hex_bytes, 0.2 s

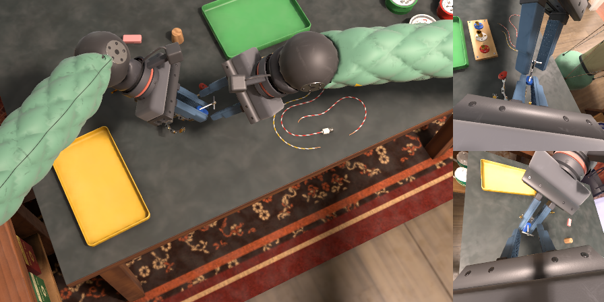R -23 821 458, -70 71 6, -45 -50 74, 35. L -47 852 459, 71 71 -6, -8 0 -100, 12. Camera 964, 0 91 41, 100 0 0

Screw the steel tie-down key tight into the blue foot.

7FE8087FC7EB7F62B8FFF800800800800800800FF2
